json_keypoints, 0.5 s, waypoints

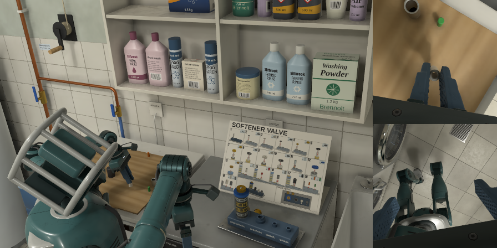R 311 -165 345, 0 0 -100, 0 -100 0, 110. L 197 571 69, 28 -13 -95, -42 -91 0, 15. Base. Camera 212 -1007 1092, 14 88 -45, 98 -20 -9
{"right": {"points": [311.2, -165.0, 465.3, 311.3, -99.9, 345.4, 311.3, -229.9, 345.3]}, "left": {"points": [163.2, 586.2, 183.1, 189.7, 555.1, 68.9, 204.3, 586.7, 69.0]}, "base": [0.0, 0.0, 0.000]}

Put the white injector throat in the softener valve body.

{"right": {"points": [311.3, -165.1, 465.3, 311.3, -100.0, 345.4, 311.4, -230.0, 345.2]}, "left": {"points": [268.9, 421.1, 234.4, 305.8, 405.7, 120.2, 306.2, 435.7, 120.3]}, "base": [-0.1, 0.1, 0.000]}
